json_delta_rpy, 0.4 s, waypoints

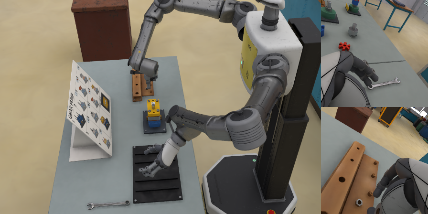R 562 -244 46, 4 -6 -100, -16 -99 5, 9, tips 17 33 123, 18 69 123, 7 47 80, -11 44 71. L 597 383 157, 76 -27 -59, -18 -96 21, 68, tips 12 -9 134, 26 -93 135, 7 -93 135, -11 -44 71. Base. Camera 555 1336 1279, -2 -75 -66, -100 6 -3

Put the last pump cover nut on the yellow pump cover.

{"right": {"position": {"x": 17.1, "y": -9.5, "z": -35.5}, "rotation": {"roll": -0.2, "pitch": 0.2, "yaw": -8.0}, "thumb": {"thumb_x": 0.0, "thumb_y": -0.1, "thumb_z": 0.0}, "index": {"index_x": -0.1, "index_y": -0.4, "index_z": -0.1}, "middle": {"middle_x": 0.0, "middle_y": 0.1, "middle_z": -0.2}, "ring": {"ring_x": 0.0, "ring_y": -0.1, "ring_z": -0.6}}, "left": {"position": {"x": -0.3, "y": 0.0, "z": 0.2}, "grip": 0.66, "thumb": {"thumb_x": -0.3, "thumb_y": 0.4, "thumb_z": 0.0}, "index": {"index_x": 0.0, "index_y": -0.1, "index_z": 0.0}, "middle": {"middle_x": 0.0, "middle_y": -0.7, "middle_z": 0.0}, "ring": {"ring_x": 0.0, "ring_y": 0.4, "ring_z": -0.6}}}
